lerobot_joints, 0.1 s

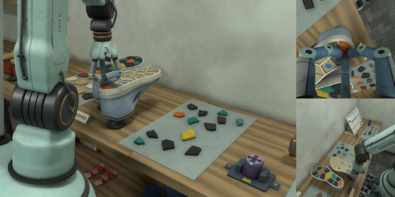R joints -33 -10 130 -7 51 -87, 247 157 179, 0 0 -100, -56 83 0, 13, tips 0 -15 132, 12 6 133, -13 7 133. Torso joints 184. Base. Camera -301 -620 542, 63 66 -41, 72 -70 0
{"j1.pos": -32.6, "j2.pos": -9.6, "j3.pos": 130.0, "j4.pos": -7.4, "j5.pos": 50.9, "j6.pos": -86.8, "grip.pos": 9, "thumb_x.pos": 0.0, "thumb_y.pos": -15.3, "thumb_z.pos": 132.3, "index_x.pos": 12.1, "index_y.pos": 6.5, "index_z.pos": 132.8, "middle_x.pos": -12.6, "middle_y.pos": 6.8, "middle_z.pos": 132.5, "t1.pos": 183.6, "forward.pos": 0.0, "left.pos": 0.0, "turn_left.pos": 0.0}

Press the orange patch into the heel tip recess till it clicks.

{"j1.pos": -32.7, "j2.pos": -9.4, "j3.pos": 130.4, "j4.pos": -7.5, "j5.pos": 50.3, "j6.pos": -86.6, "grip.pos": 3, "thumb_x.pos": 0.0, "thumb_y.pos": -11.2, "thumb_z.pos": 132.3, "index_x.pos": 7.1, "index_y.pos": 4.5, "index_z.pos": 132.8, "middle_x.pos": -8.6, "middle_y.pos": 4.8, "middle_z.pos": 132.5, "t1.pos": 183.6, "forward.pos": -0.2, "left.pos": 0.2, "turn_left.pos": 0.0}
